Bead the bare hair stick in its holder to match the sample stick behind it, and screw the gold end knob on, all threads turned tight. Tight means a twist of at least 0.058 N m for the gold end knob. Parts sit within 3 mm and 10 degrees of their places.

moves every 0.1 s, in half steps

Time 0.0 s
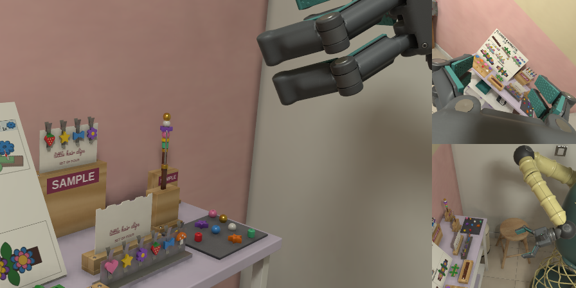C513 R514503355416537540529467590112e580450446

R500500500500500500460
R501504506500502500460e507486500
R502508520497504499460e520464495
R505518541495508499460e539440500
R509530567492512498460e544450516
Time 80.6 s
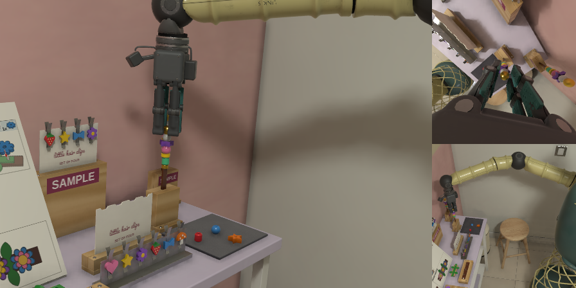C513 R482555509500600501499499600023e599483485

R500500500499398498500
R499500498499398498500
R500500500500398500500
R500500500500398500500
R502500499500398500500
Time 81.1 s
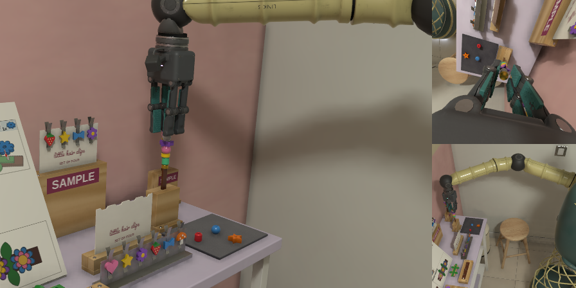C513 R482555509500600500418500557023e599487486

R500500500500398500500
R500498500500398500500
R500498500500398500500
R500500500500398500500
R500500500500398500500
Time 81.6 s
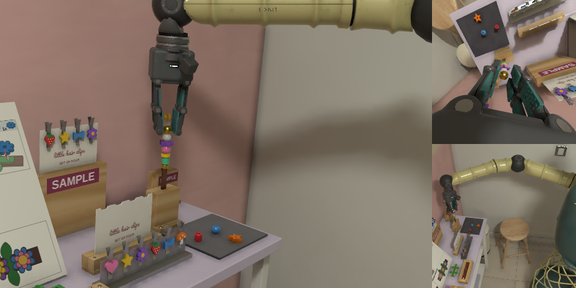C513 R482555509500600500406500465023e600490487

R499500498500404500500
R501500497499418498500
R502500499499438498500
R500498500500470500500
hold
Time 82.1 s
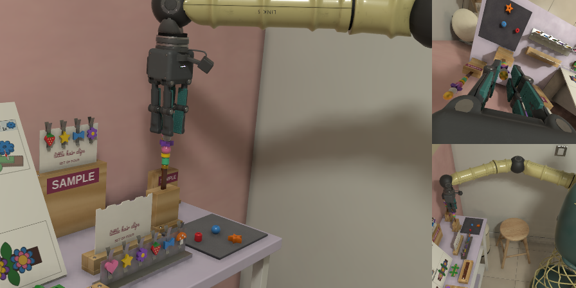C513 R482555509500600500445500416023e600492487

hold
R499500498500500500487
hold
R500500500
R500500500500500500495
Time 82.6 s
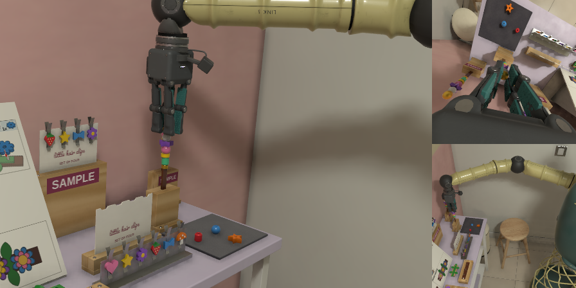C513 R482555509500600500446500416014e600492487

hold
R500498500500500500495
hold
hold
R500500500500526500500
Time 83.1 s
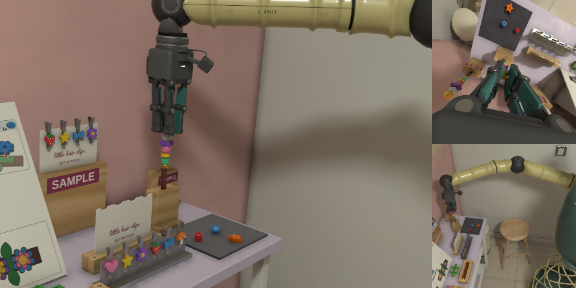C513 R482555509500600500444500417013e600492487

R500500500500556500500
R500500500502580499500
R501500497502594499500e500482496
R501500497500602500500
R500500500500604500500
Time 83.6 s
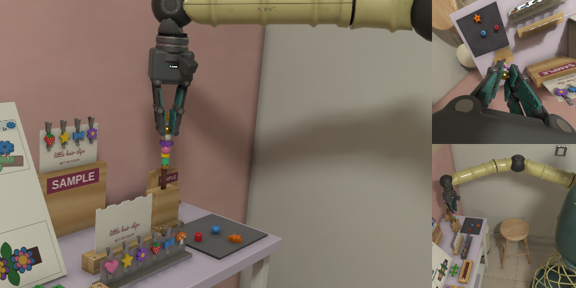C513 R482555509500600500401500484013e600489487

R501500502500602500500
R500500500500602500500
R502500499500604500500
R502500499502602499500
R500500500500602500500
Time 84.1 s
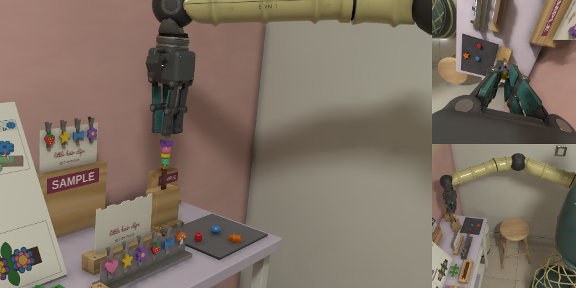C513 R482555509500600500429500571013e600486486

R500500500500604500500
R500500500500604500500
R500500500500604500500
R500500500500604500500
R500500500500604500500
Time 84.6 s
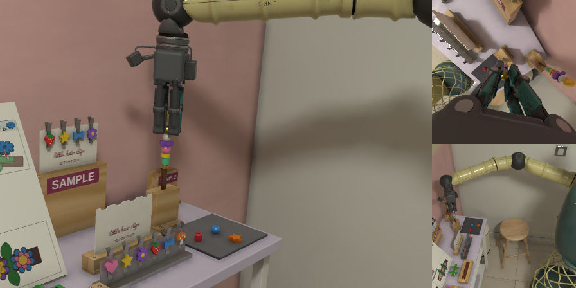C513 R482555509500600500518500598013e599484485

R500500500500602500500
R502500499502602499500e494478490
R501500497501604497500
R499500498499606498500
R500500500500606500500
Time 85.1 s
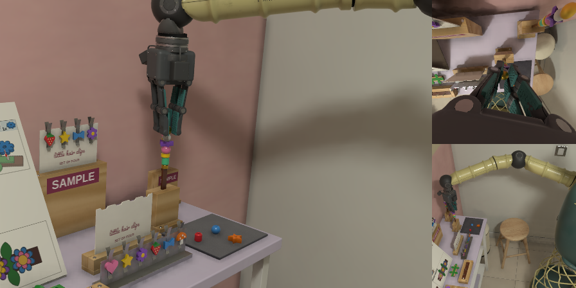C513 R482555509500600500591500541013e598479482

R500500500500608500500
R502500499500610500500
R502500499502608499500
R502500499502598499500
R500500500500572500500
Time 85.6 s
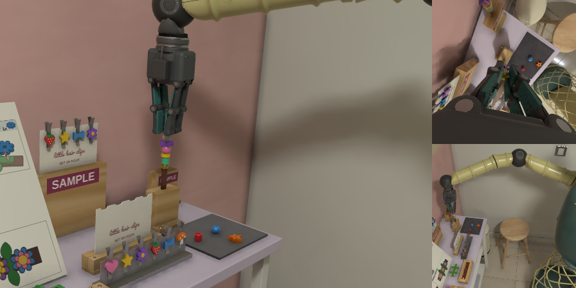C513 R482555509500600500587500450013e597475480

R500500500500548500500
R502500499500538500500
R501500497500536500500
R501500497499536498500
R500500500499534498500e491492489
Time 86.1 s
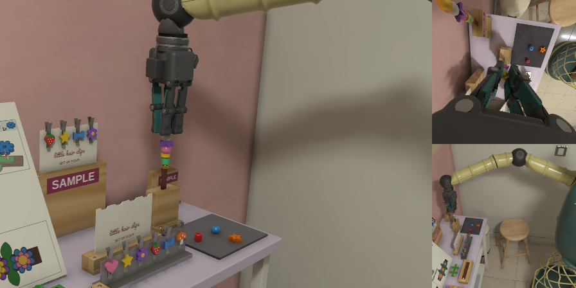C513 R482555509500600500564500423013e596473479

R500500500500530500500
R502500499500524500500
R502500499500522500500
R502500499500522500500
R502500499502522499500
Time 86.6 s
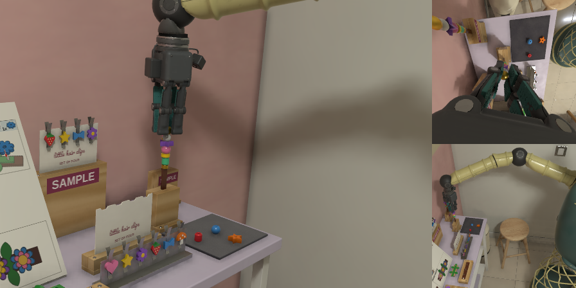C513 R482555509500600500546500411013e596471478

R502500499502520499500
R500500500500492500500
hold
hold
hold
hold
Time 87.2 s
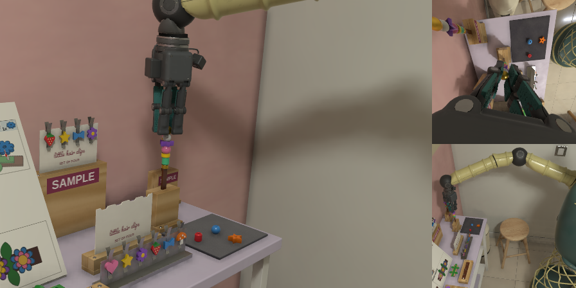C513 R482555509500600500547500412013e596471478

R499498498500500500521
hold
R500500500
hold
R500494500
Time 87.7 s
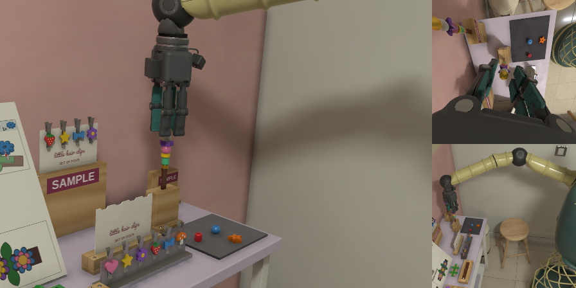C513 R482555509500600500547500412034e595471478

R500480500
R505464497501498502500
R512450493502496503500
R517452490507490508500
R521468488514484513500
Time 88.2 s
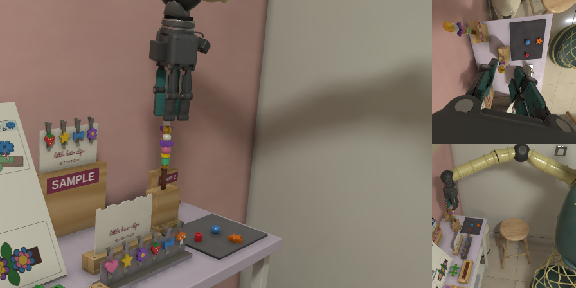C513 R484546508497600503550504414034e600463478

R526484485518478515500
R531488482519476517500
R533488481520476518500
R535488480518476519500
R534488478517474518500
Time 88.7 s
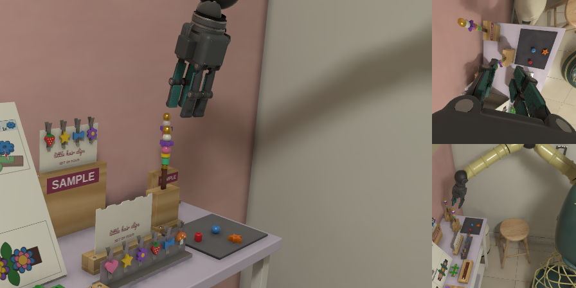C513 R492542503478596518565528429034e617446481

R532488479519474517500
R530488480519476517500
R531488482517478518500
R527490482515480514500
R522492487512484512500
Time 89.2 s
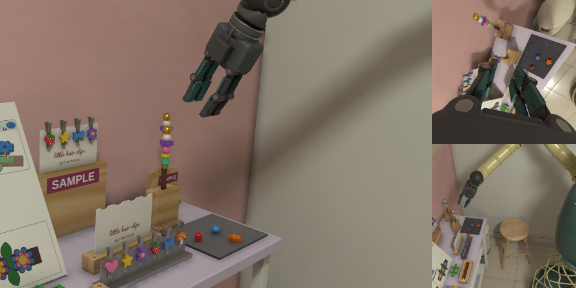C513 R500539498459587527572549451034e630433480

R515494489510488508500
R510498494506492506500e509480488
R504498495
hold
R500500500
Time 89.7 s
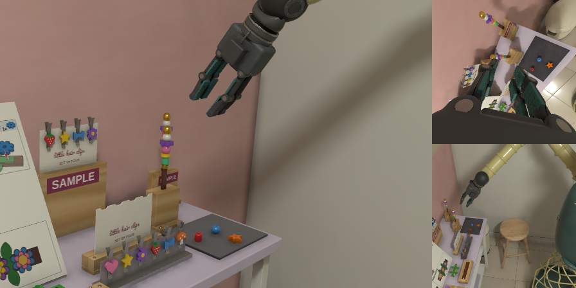C513 R502538496453584528572555458034e633429477

hold
hold
hold
hold
hold
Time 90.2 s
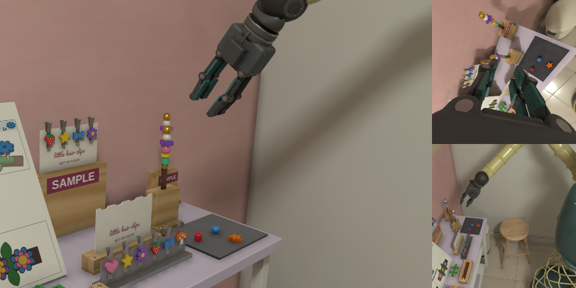C513 R502538496453584528572555458034e633429478

hold
hold
hold
hold
hold
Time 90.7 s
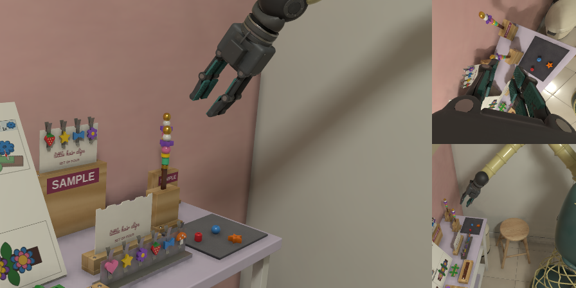C513 R502538496453584528572555458034e633429478

done
